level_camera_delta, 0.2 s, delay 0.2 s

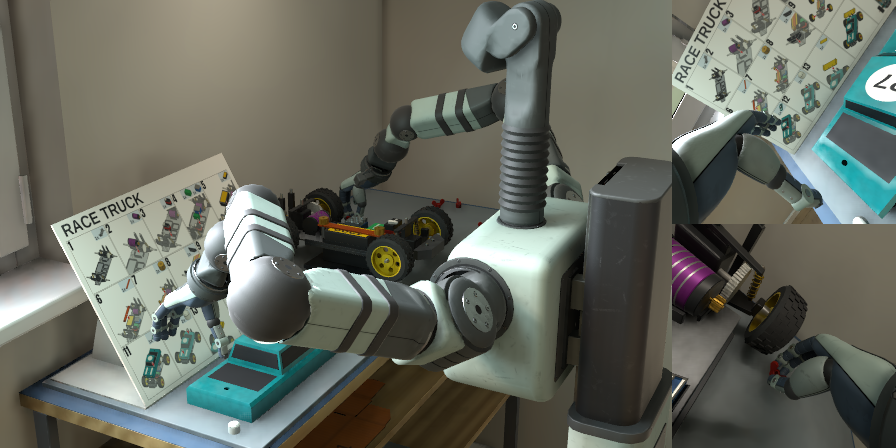R 28 717 1983, 0 100 0, -66 0 75, 5, tips 13 31 104, 20 49 105, 5 47 105, -8 34 51. L -211 657 1295, 0 100 -1, 77 -1 -63, 81, tips 13 16 99, 17 -95 101, 4 -96 102, -11 -96 99. Base. Camera 772, 0 35 94, 100 1 0

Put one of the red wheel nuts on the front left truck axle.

R500484500500500500495t501510497i499495498m500495498r500501497 L500500500t500500500i500500500m500499500r500500501 B500500500
